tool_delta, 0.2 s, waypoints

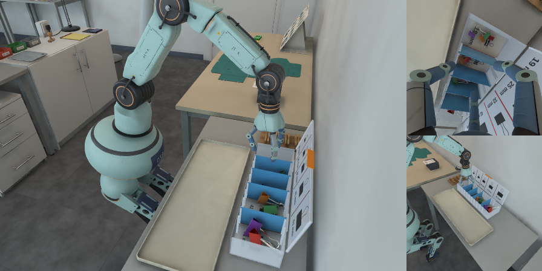R 216 593 737, 8 99 -8, 91 -11 -40, 78, tips 0 -47 147, 41 24 147, -41 24 147. Base. Camera 714, 0 59 81, 100 0 0

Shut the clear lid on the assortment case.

R483509489495498482501t500500499i500500500m500500500 B500500500
